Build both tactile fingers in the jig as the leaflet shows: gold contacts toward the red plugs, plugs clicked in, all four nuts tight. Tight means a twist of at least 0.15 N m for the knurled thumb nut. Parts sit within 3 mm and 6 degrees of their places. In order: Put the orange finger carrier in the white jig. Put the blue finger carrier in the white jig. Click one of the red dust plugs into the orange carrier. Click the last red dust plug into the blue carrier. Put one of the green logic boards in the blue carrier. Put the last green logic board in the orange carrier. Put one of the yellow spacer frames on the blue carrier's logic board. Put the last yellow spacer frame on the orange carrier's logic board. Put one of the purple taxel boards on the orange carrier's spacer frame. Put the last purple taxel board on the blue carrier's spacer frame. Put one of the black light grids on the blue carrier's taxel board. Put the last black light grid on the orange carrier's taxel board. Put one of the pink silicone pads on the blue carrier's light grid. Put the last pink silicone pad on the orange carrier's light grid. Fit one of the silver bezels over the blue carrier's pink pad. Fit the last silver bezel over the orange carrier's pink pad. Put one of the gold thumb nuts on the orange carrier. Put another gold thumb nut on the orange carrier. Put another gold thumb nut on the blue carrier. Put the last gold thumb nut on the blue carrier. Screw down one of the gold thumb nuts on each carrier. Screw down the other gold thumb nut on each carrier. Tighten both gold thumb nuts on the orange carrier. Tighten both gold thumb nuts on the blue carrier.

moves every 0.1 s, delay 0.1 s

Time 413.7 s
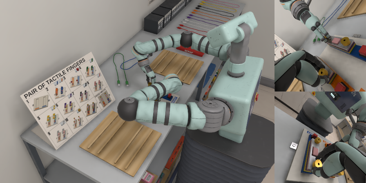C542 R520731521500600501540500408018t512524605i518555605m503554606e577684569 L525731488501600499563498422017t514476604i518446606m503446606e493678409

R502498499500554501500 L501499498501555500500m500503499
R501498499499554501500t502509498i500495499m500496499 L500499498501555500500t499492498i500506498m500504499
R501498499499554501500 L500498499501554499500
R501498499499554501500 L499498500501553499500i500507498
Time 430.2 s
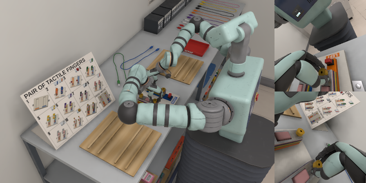C542 R519732520501600500400501502021t512522604i518556606m503555605e588668577 L524731488499600499403499476021t514477604i518444605m503443605e493678412

R502498501500451500500t500499500i500503500 L502498499501452500500
R500498502499452501500m500501500 L501498500500452500500i500499500m500499500
R500498501499452500500e499523501 L501499500500451501500t499501500
R500498501499451500500m501501500 L502499499501451500500
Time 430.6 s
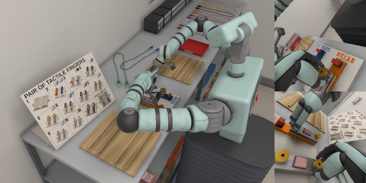C542 R520731521501600502425502434026t512520604i518559606m503558605e592672579 L524732487499600498445498417024t514479604i518442606m503442605e494670401

R501499500498451500500 L503498500501452500500
R501499499499452500500i500499500 L502498500501453500500
R501499500500450499500 L501498501501450501500
R500498500500447499500 L501498501501447501500
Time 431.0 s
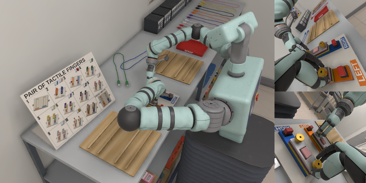C542 R520731521500600501489501401026t512520604i518559606m504559605e583681574 L525732487501600498515498401026t513479604i518441606m503441605e494669403

R500498500500446499500 L501498501501445501500
R501499500501448500500 L501498501500448502500
R501499500501466500500 L501497501500466503500
hold
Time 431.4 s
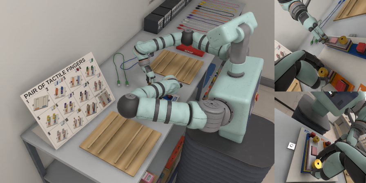C542 R519731521500600499561499421026t512520604i518559606m504559605e570682562 L525731488501600500579499439026t513479604i518441606m503441605e495666422

hold
R501498499501500500500
Rt501502500i500496500m500497500 Lt500499501i500503500m500501501
Rt501505500i500494500m500495500 Lt500496501i500506500m500504501
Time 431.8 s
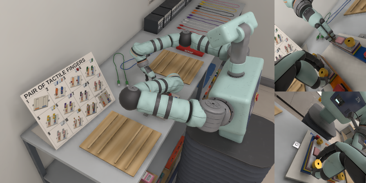C542 R519731521500600500565500424026t512520604i518558606m504559605e569681561 L525731488499600500582500443026t513479604i518441606m503441605e495665423

R502499500501502500500m500495500 L501499500500502500500t500496500
R502499499501503500500t500504500i500498499m500496499 L501499500500503500500t500495500i500504500m500506500
R502499499500506500500t500501500i500496499m500499500 L501499500500506500500t500495499i500503499m500502499
R502499500500524500500t500505498i500494498m500499499e514500515 L501499499500523499500t500494499i500504499
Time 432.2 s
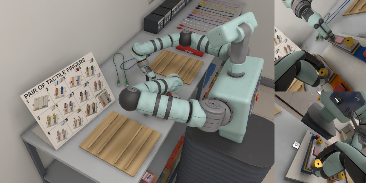C542 R519731521500600501562500421018t513523605i518554606m504553605e570682562 L525731488500600500580500440018t513477605i518446606m503446606e494666422

R502499500500543501500t501509497i499493498m500499499 L501499498500543499500t500495498i500503499
R502498499500552501500 L501499498500553500500t500495498
R502498499499554501500t503509498i499493498m500497499 L501499498500555500500t499494498i500503499
R502498499499552501500 L500499498501552499500i499505498m500501499
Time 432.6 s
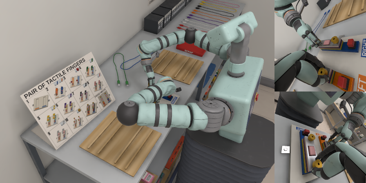C542 R520731521500600502503502400016t511524604i517553605m504553604e584681574 L525732488500600498528498404017t514475604i518446606m503446605e494670403

R502498499499549501500m500498500 L499498499501549499500t499494498i499506498m501502499
R501498498500548501500t504509498e518476511 L499498499501548499500t499493498i499507498
R501498498500549501500 L499498500501548499500m500503499
R501498498499549501500 L499498500501549499500
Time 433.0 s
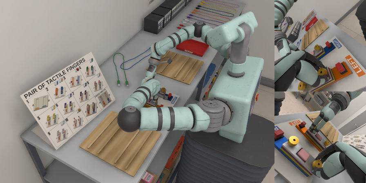C542 R520732521501600502433502425016t511524604i518553605m504553605e592671579 L525732487499600498455498410016t514474604i517446605m504446605e494670401

R501498497499549501500 L499498500501550499500
R501498497499550501500 L500498501500550499500
R500498498500552501500 L500498501500552499500
R500498498500547501500 L501497501500547500500e502503542
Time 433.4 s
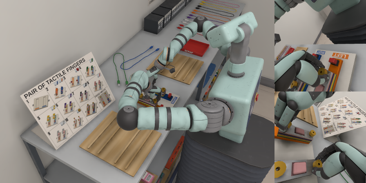C542 R519732520501600500400501491016t511524604i518553605m503553605e587668576 L524732487500600500406500466016t514474604i517446605m503446605e493677413

R500497498501527502500 L501498500500527500500
R501498498501509501500
hold
hold
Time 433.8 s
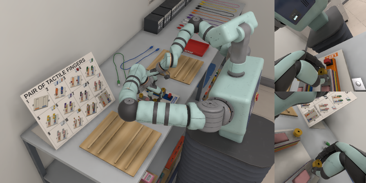C542 R519731520500600500403500525016t512524604i518553605m504553605e583666573 L524732488500600500400500499016t514474604i517446605m503446605e494677419

R501498499500499500500t503506499i500495499 Lt499496499i500505499m500502500
R501498499500498500500t501501500i500499500m500499500 L501497499500499501500t500499500i500501500m500501500
R501498499500497500500t500499500i500501500m500501500 L501497499500497501500t500501500i500499500m500499500
R502499499500492500500t500499500i500501500m500502500 L501498499500492500500t500501500i500499500m500498500
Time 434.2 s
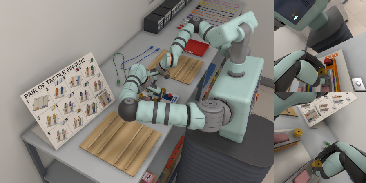C542 R519731520500600500403500523017t512524604i518554606m503553605e584667574 L524731488499600500400499498017t514475604i518446606m503445605e494677419

R502499499500474500500t500498500i500502500m500503500 L501498499500474500500t500502500i500498500m500498500
R502499500500456499500t500497500i500502500m500503500 L502499500500456500500t500502500i500498500m500497500
R502498500500450499500t500497500i500503500m500503500 L502499499500451500500i500498500m500498500
R502498500499452500500t500499500i500503500 L501499499501452500500e502483470
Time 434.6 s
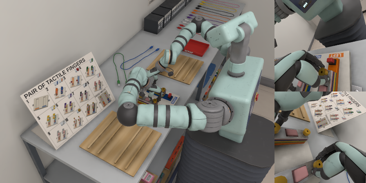C542 R520732520502600501403502477023t512521604i518556606m503557605e591668579 L524731488499600499412499453022t514477604i518443606m503443605e493675407

R500498501499453501500t501499500e503512503 L501499500501452500500t500502500i500498500
R499499502499454501500e497526500 L501499500500453500500t499502500
R500498501499453500500 L502498499500454500500t499502500e503485493
R501498500499453500500 L503498499501455500500e500502496
